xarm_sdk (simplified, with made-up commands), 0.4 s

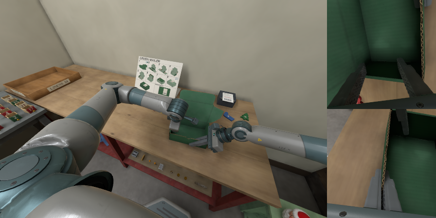R 488 34 20, -10 65 -76, 99 17 1, 3. L 543 160 63, 41 12 -90, -89 -15 -43, 66. Base. Head 26 43. Camera 127 38 594, 65 32 -68, 44 -90 0
right.set_servo_cartesian([488.0, 33.6, 19.7, 179.3, -40.9, 100.3])
right.set_gripper_position(17)
left.set_servo_cartesian([543.0, 160.2, 62.6, -154.7, 2.9, -79.1])
left.set_gripper_position(440)
base.move(0.0, 0.0, 0.0)
head.move(26.4, 43.0)

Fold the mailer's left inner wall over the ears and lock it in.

right.set_servo_cartesian([487.7, 31.0, 7.9, 179.8, -41.2, 99.4])
right.set_gripper_position(0)
left.set_servo_cartesian([546.9, 162.7, 61.7, -146.9, 2.3, -67.1])
base.move(0.0, -0.2, 0.0)
